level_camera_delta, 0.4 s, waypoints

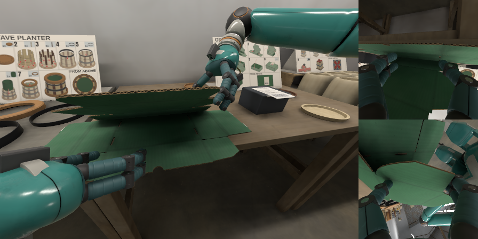R 60 115 279, -44 71 -55, 46 -34 -82, 103, tips 0 -62 145, 12 58 147, -12 59 147. L -121 177 154, 19 52 83, -98 9 17, 85, tips 0 52 146, 12 -50 146, -12 -51 147. Base. Head -15 31. Camera 994, 0 52 86, 100 0 0

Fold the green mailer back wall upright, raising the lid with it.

R499512497499498497496t500504501i500501500m500499500 L500501501500500500501t500500500i500499500m500500500 B500500500 E501500
